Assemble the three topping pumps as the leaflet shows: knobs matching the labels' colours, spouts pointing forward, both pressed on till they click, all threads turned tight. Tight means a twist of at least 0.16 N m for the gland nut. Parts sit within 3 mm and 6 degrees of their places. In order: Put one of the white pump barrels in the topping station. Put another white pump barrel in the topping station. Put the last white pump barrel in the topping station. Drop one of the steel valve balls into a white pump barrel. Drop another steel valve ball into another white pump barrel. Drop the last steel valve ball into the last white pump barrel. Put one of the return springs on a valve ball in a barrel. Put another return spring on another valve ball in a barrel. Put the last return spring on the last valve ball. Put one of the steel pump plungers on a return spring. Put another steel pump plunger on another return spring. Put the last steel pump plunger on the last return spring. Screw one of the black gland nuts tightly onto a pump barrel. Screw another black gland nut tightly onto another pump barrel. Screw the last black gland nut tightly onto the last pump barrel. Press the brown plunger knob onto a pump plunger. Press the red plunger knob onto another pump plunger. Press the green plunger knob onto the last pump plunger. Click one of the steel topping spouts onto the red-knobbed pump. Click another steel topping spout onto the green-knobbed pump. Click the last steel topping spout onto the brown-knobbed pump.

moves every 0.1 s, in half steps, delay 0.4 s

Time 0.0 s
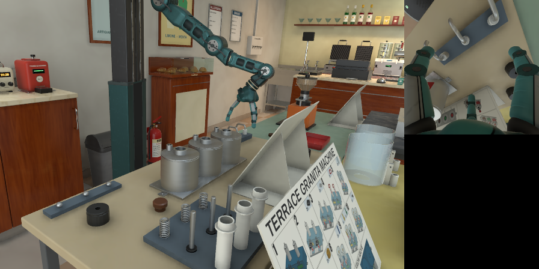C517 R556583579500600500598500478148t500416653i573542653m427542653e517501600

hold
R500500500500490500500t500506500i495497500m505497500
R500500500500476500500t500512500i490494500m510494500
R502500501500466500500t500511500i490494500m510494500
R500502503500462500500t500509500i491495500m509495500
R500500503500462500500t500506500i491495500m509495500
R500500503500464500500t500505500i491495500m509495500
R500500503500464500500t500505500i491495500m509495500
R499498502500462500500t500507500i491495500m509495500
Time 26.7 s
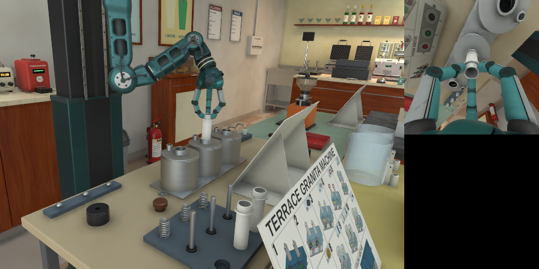C517 R509560496500600500416500554026t500478652i519511652m482511652e437531491

R500522500i486488492m515491492
R500508498i486488492m515491492
Ri486488492m515491492
Ri486488492m515490492
R500500500i486488492m515490492
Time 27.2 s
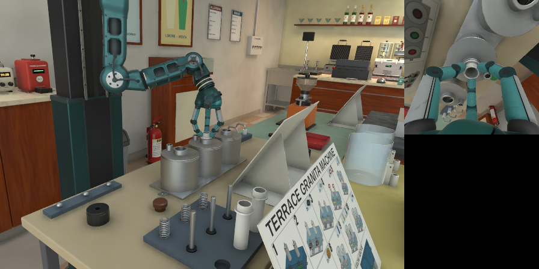C517 R508575496500600500416500554026t500478652i519511652m482511652e431531490

Rt500510496i490491495m511493495
Rt500503499i496497499m504497499
R500498500t500499500i501500500m499500500
Rt500499500
R500494500t500498499i501501499m499501499
R500476500t500498499i502501499m498501499
R501460494t500494500i505503500m494503500
R514460462500504500500t500494500i506504500m493504500
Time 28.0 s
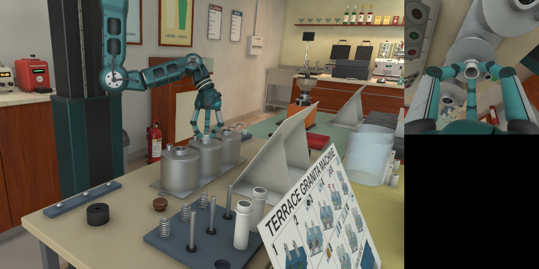C517 R508576495500600500416500554029t500477652i520511653m480511653e430531490

R525470428500510500500t500495501
R532488407500514502500i503502500
R536500400498514501500
R534508399498514500500
R534508399498514500500
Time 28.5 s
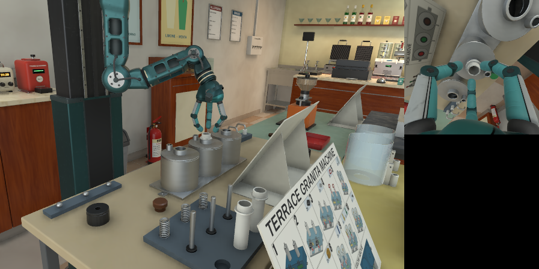C517 R510568490500600501417500556042t500471652i525514652m475515652e433531491

R534508399498514500500
R534508399498514500500
R534508397498514500500
R536508398498512500500
R536508400498512500500
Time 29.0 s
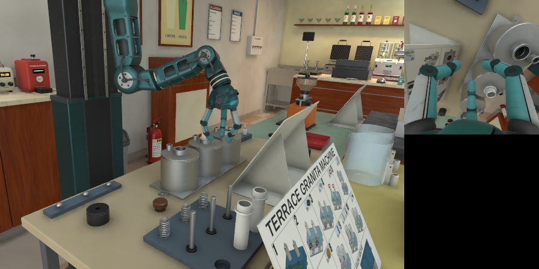C517 R520569463499600500425499567046t500469653i527516652m473516652e444531490

R534508399499514498500
R534508399499514498500
R536508400498514500500
R535508404498514500500
R531510411498512500500
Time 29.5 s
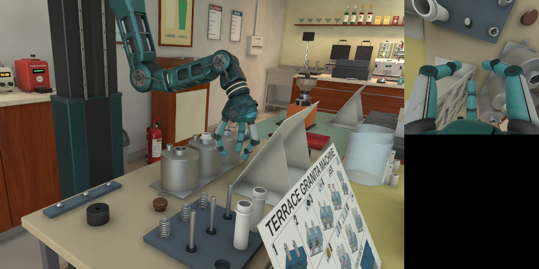C517 R529571436499600501434499575046t500469653i527516652m473516652e459527480

R524518432498510500500
R518522453498508500500
R510514478
R503504495
hold
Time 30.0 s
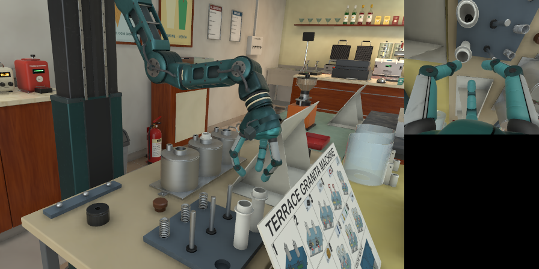C517 R538574410499600501444499583046t500469653i527516652m473516652e474518465

hold
R500516500
R500532500
R500532500
R502522500
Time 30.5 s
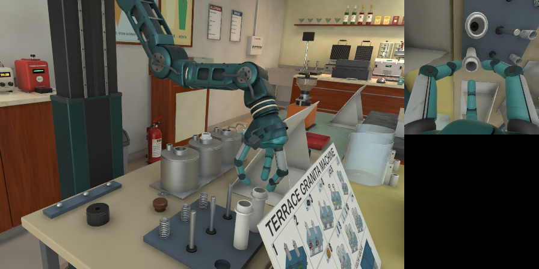C517 R540576406500600500446500584046t500469653i527516652m473516652e478514460

hold
hold
hold
Rt500505500i497498501m503498501
hold
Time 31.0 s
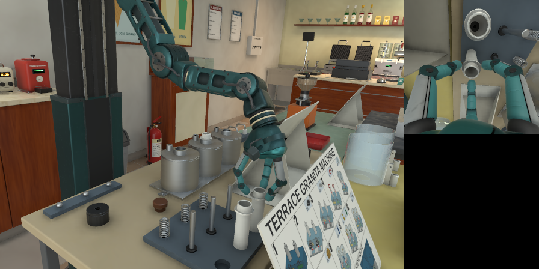C517 R540583406499600500446500584046t500469653i527516652m473516652e479514460

Rt500505500i496498500m504498500
Rt500505500i495497500m505497500
Rt500505500i495497500m505497500
Rt500505500i495497500m505497500
Rt500505500i495497500m505497500
Rt500501499i498499499m501499499
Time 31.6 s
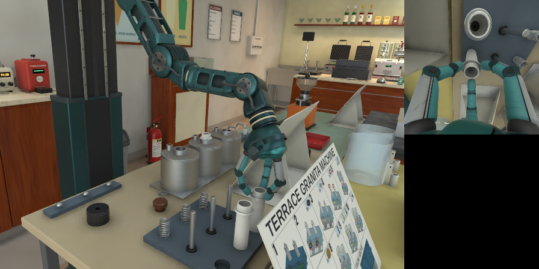C517 R540583406500600500446500584039t500474653i524514653m475514653e479514460

Rt500506497i492496496m507496496
R500502500t500511495i486492493m513492493
Rt500514494i482490491m517490491
hold
R500484500m516491492
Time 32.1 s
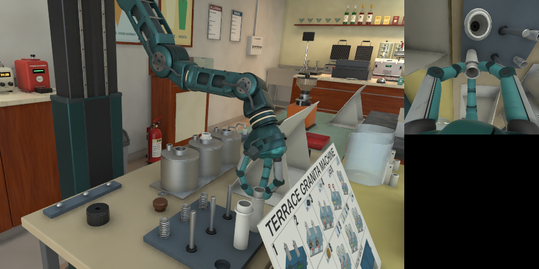C517 R540582406500600500446500584029t500478653i520512653m480512653e479514460

R500456500
R495434513500498498500t500509496i488493494m511494495
R484422537500494498500
R473428565500490500500t500510496i487492494
R468444587501488502500t500511495i486491493m513492494
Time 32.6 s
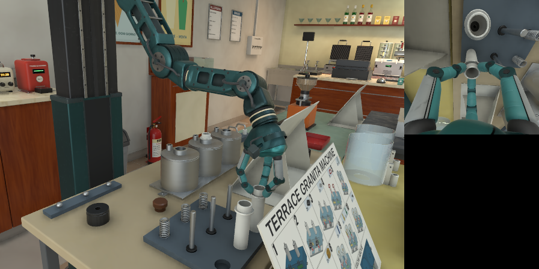C517 R540580406500600500446500584027t500479652i519511652m481511652e478514460

R466462601501488502500t500513495i484490492m515491493
R469472606501490502500t500513494i483490491m516491492
R471478606501490502500
R475480607502488500500
R478482610502488500500
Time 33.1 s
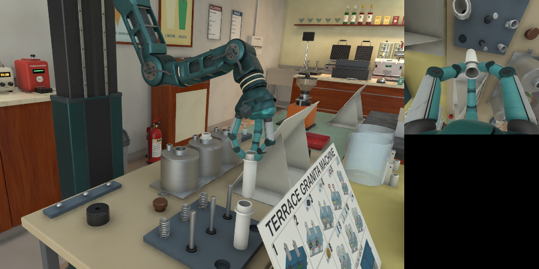C517 R534562421501600500440501580027t500479652i519511652m481511652e471521469

R481482609501490502500
R484480611501490502500
R488480611502488500500
R492480612502488500500
R495482610502490500500
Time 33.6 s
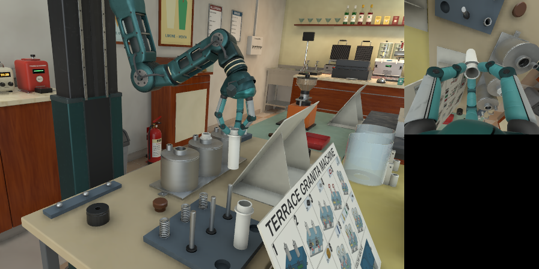C517 R527556449501600499432501574027t500480652i519511652m481511652e460527482

R500480612502490500500
R505480611501488502500
R509480612501488502500
R511480612502490500500
R514480609502490500500
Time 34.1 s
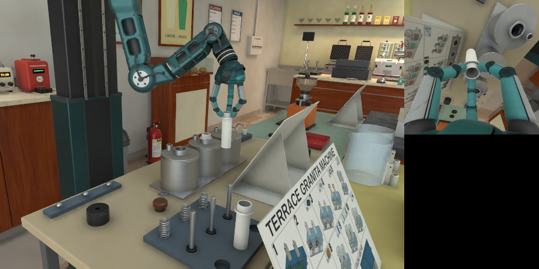C517 R524551479501600499426501567027t500480652i519511652m481511652e455529491

R516480607500490500500
R518488600500490500500
R517500587502490500500t500509496i488492494m510494495
R513512561502492500500t500510495i487491493m512493494
R506520526t500512495i485490492m514492493
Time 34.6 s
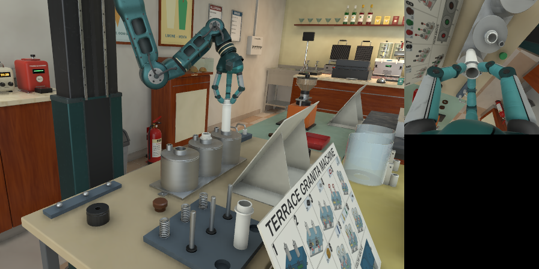C517 R526545509500600500419501559027t500480652i519511652m481511652e461527499

R501520504t500513494i483489491m515491492
R499510498t500511496i486491493m513492494
Rt500509496i488492494m510494495
Ri488492494
R500500500i488492494
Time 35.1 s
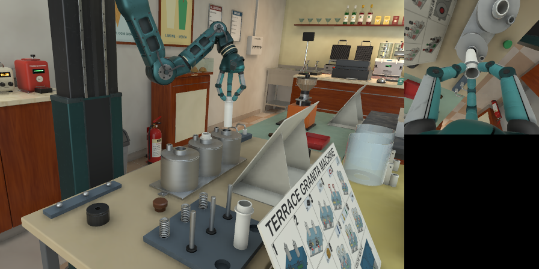C517 R529548525500600499416500554027t500479652i519511652m481511652e466525507

R500502500i488492494
R498504501
R495504503
R495504503i488492494
R498506501i488492494
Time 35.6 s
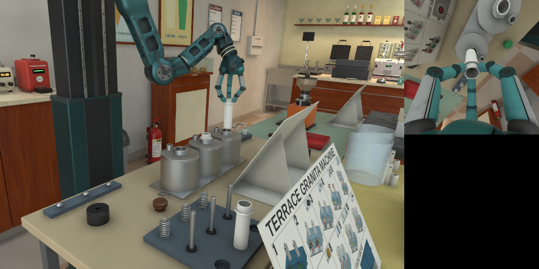C517 R529548525500600500416500554027t500479652i519511652m481511652e465525507

R500506502i488492494
R500508502i488492494
R500508500i488492494
R500508500i488492494
R500508500i488492494
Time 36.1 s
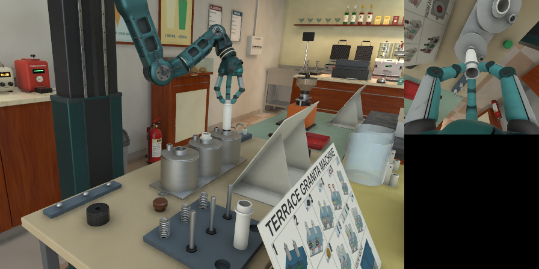C517 R528550525500600500416500554027t500479652i519511652m481511652e464525507

R498506500i488492494
Ri488492494
R500500500i488492494
Ri488491494
Ri488491494
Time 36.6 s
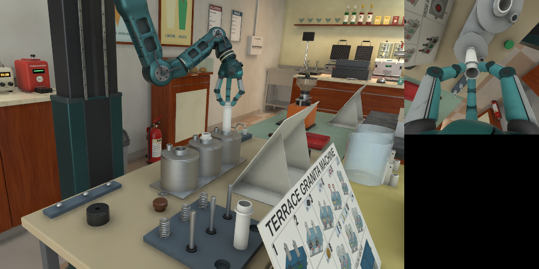C517 R528552526500600500416500554027t500479652i519511652m481511652e463526506

R500514498i488491494
R502542499i488491494
R502564499i488491494
R502568499t500510496i488491493m511493495
R502568499t500511495i486490492m513492494
R502568499t500513494i484489491m514491493
R500554498i484489491m515491492
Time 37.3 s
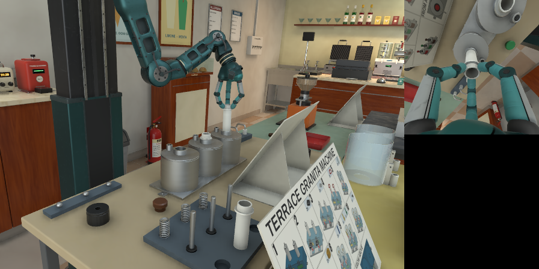C517 R529557526500600500416500554027t500479652i519511652m481511652e462526505

R500532498i484489491
R502514499i484489491
Ri484489491m515491493
R500500500i484488491m515491493
Ri484489491m515491493
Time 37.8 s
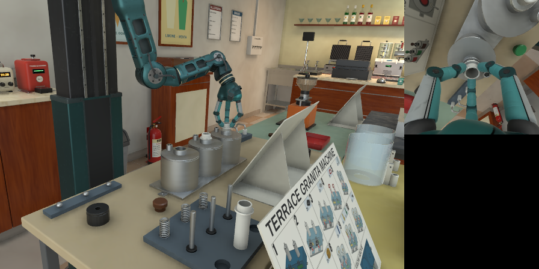C517 R529574525500600500416500554027t500479652i519511652m481511652e458528503

Ri484488491m515491493
Rt500507497i492494496m508495497
Rt500499500i499500500m501500500
R500498500i501500500m499500500
Rt500499500i501501500m499501500
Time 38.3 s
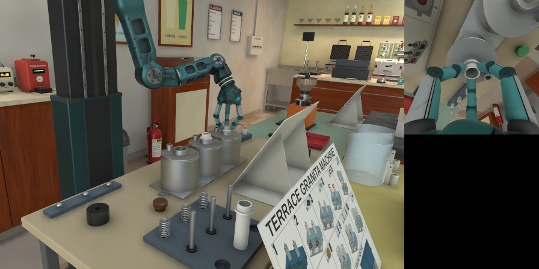C517 R529576525500600500416500554027t500479652i519511652m481511652e457528503

R500486500t500498500i502501500m498501500
R500466500t500497500i502501500m498501500
R500456477500504500500t500492500i506503500m494504500
R499462438500510500500
R498478404500512500500
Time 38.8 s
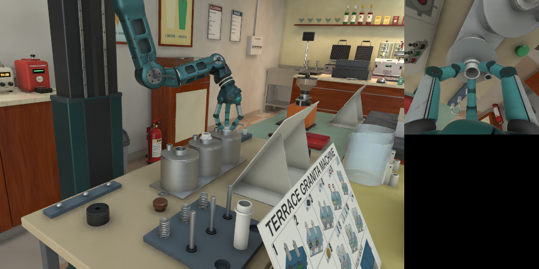C517 R529576525500600500416500554030t500477652i521512653m480512653e457528503

R497494390500514502500
R498504386500514502500
R500506388500514500500
R499506390498514500500
R497506390498514500500
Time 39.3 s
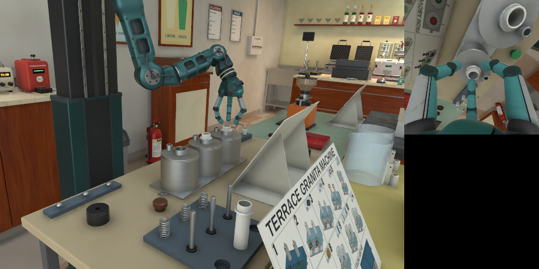C517 R529567514501600500419500558045t500469652i526515653m474515653e456528499

R498506388498514500500
R498506386498514500500
R498506386498514500500
R500506388498516500500
R499506390498516500500
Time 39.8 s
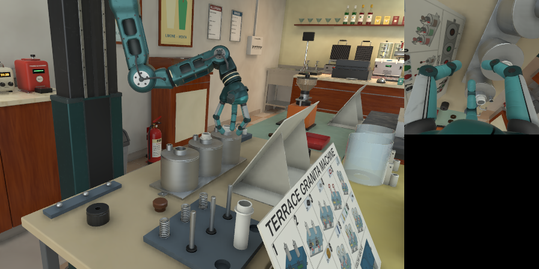C517 R529569483500600501427499569046t500469652i527516653m473516653e453529492

R500504388498514500500
R498504388498514500500
R498504388498514500500
R498506388498514500500
R500506388498514500500
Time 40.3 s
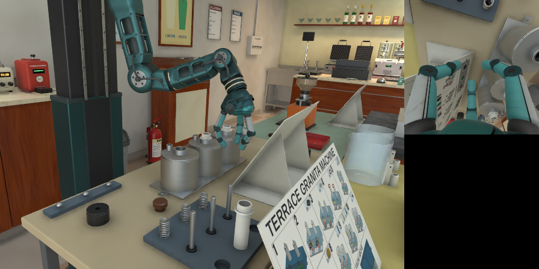C517 R529570453500600501438499578046t500469652i527516653m473516653e457528485

R500504388498514500500
R500504388498514500500
R499506390498514500500
R499508397498514500500
R499512413498512500500
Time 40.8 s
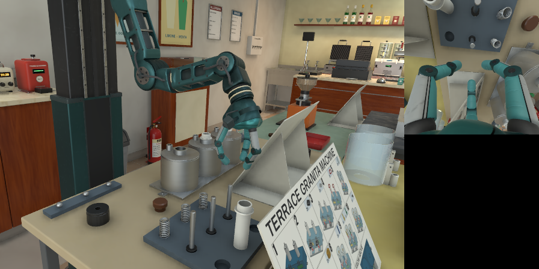C517 R528572422500600501448499586046t500469652i527516653m473516653e465524473

R500518436498510500500
R499518463
R500508485
hold
hold
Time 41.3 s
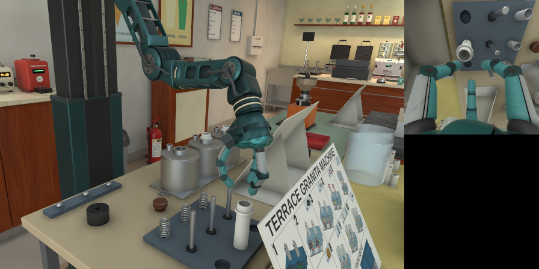C517 R528574394500600501460499591046t500469652i527516653m473516653e474514456

hold
hold
R502516500
R502530500
R502530500
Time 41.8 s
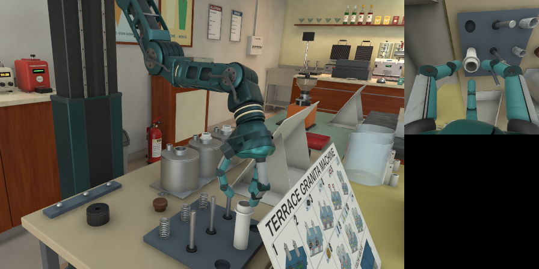C517 R528576389500600500462500592046t500469652i527516653m473516653e475511452

R500522500
R500512500
hold
hold
hold
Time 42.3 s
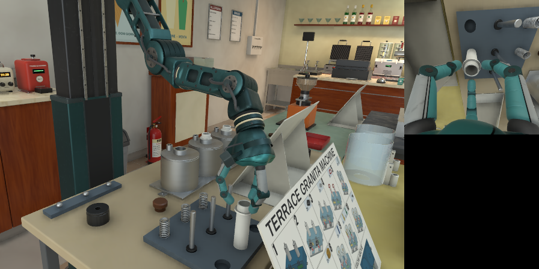C517 R528581389500600500462500592046t500469652i527516653m473516653e476510452

Rt500505500i495497500m505497500
hold
Rt500505500i495497500
Rt500505500i495497500m505497500
Rt500505500i495497500m505497500
Rt500505500i495497500m505497500
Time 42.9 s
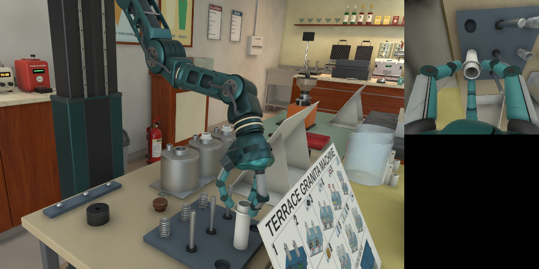C517 R528583389500600500462500592041t500471652i525515653m475514653e477510451

Rt500501500i499499500m502499500
Rt500505498i493496497m507496497
Rt500509496i486492493m513493493
Rt500513494i482489490m517490490
R500484500
R500456500
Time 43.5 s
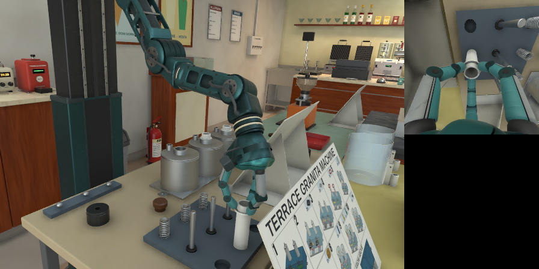C517 R528583389500600500462500592029t500478653i520511653m481511653e476510452

R501432504m516491492
R498418514500498500500
R496414526500496500500
R493420544502494500500
R491430562502494500500
R489444574502494500500
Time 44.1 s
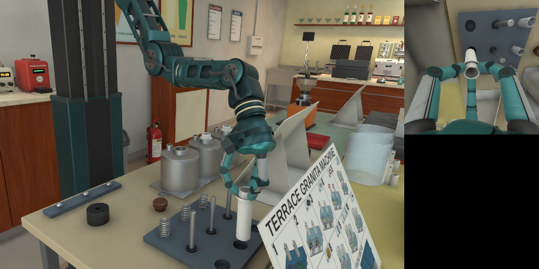C517 R528572390500600499461501592027t500479652i519511653m482511652e475512453

R489458584501494502500
R488466588501494502500
R488472588502496500500
R487476583502496500500
R489480574502496500500
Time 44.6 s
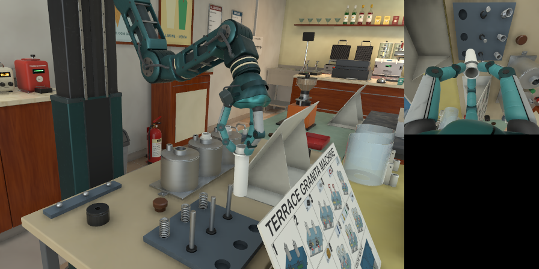C517 R526553404501600499457501590027t500479652i519511653m482511652e472517461

R491482558
R494488538501498502500
R498496516
hold
hold
